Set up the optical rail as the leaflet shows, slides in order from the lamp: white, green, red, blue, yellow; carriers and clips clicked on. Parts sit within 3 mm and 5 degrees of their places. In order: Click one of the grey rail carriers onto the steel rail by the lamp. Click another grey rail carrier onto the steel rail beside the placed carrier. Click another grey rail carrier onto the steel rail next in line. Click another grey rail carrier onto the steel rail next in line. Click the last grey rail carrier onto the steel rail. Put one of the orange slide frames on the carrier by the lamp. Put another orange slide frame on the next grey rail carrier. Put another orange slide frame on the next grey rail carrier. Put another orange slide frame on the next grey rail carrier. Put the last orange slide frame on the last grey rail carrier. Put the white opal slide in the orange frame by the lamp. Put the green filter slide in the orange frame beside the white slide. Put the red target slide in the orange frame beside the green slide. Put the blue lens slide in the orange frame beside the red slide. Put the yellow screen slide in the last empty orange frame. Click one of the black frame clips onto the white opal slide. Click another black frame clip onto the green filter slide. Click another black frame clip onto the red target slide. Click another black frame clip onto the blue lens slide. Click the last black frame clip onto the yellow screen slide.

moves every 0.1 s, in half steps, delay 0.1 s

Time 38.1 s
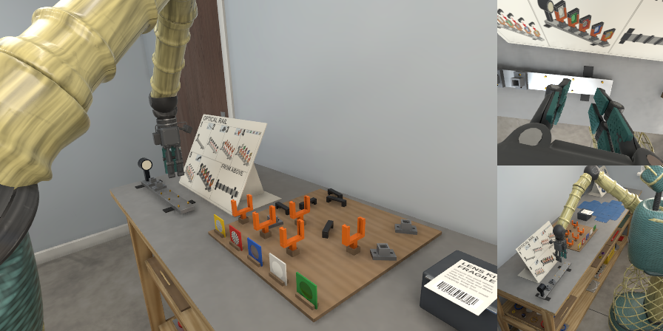C517 R437571491500600501539501408044e478440402

R569500415497514499500e541466438
R570500417497512499500e538470437
R570500417497512499500e539472434
R570498417497514499500e538474433
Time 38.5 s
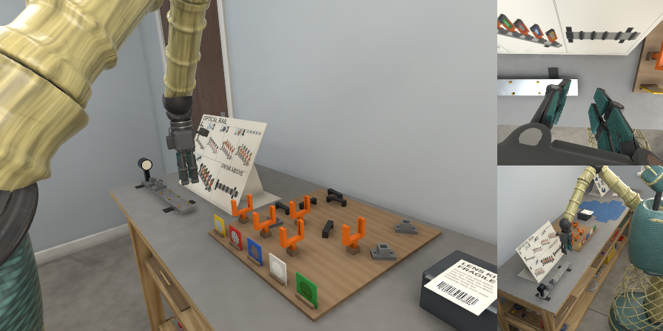C517 R453571472499600501530501405044e487432387

R569500419499514498500e536476434
R573500422499512498500
R579498425498512501500
R583500432498512501500e541492431
